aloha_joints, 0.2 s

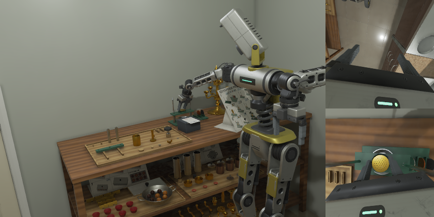R joints 98 129 -115 90 -116 51 49, 112 -735 107, 12 -44 -89, -97 -26 0, 48. L joints 33 114 -30 118 110 -86 15, 286 442 299, 0 0 -100, 0 100 0, 110. Torso joints 485. Base. Camera 1155 1269 774, -39 -88 -28, -90 43 -9
[0.578, 1.991, -0.517, 2.065, 1.925, -1.493, 0.259, 1.00, 1.708, 2.247, -2.006, 1.575, -2.032, 0.897, 0.852, 0.43, 0.485, 0.000, 0.000, 0.000]

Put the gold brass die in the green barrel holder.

[0.578, 1.991, -0.517, 2.065, 1.925, -1.493, 0.259, 1.00, 1.712, 2.245, -2.017, 1.571, -2.034, 0.889, 0.855, 0.34, 0.486, 0.000, 0.000, 0.000]
